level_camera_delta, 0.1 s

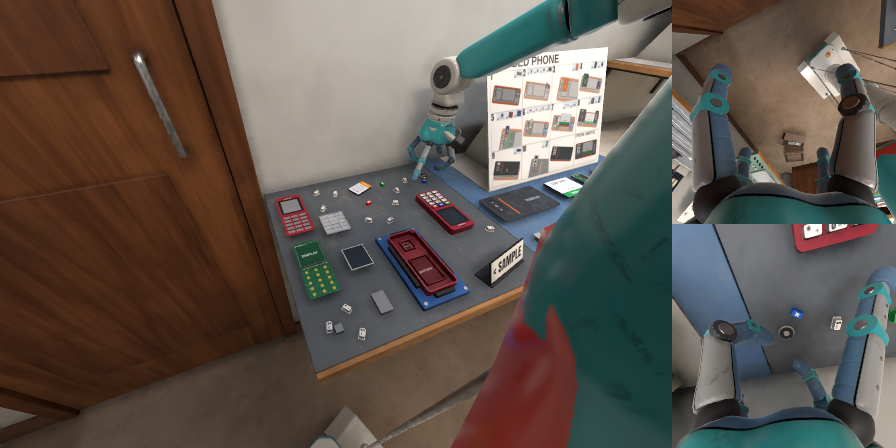R 244 333 581, -1 100 -1, -81 0 59, 33, tips 0 -23 111, 94 0 110, 0 23 111, -94 0 110. L -407 -36 42, 0 100 0, 71 0 71, 126, tips 0 73 123, 73 0 123, 0 -73 123, -73 0 123. Base. Head -45 43. Camera 1163, 0 68 73, 100 0 0

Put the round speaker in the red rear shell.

R500500500500500500495t500504500i503500497m500496500r498500498 L500500500 B500500500
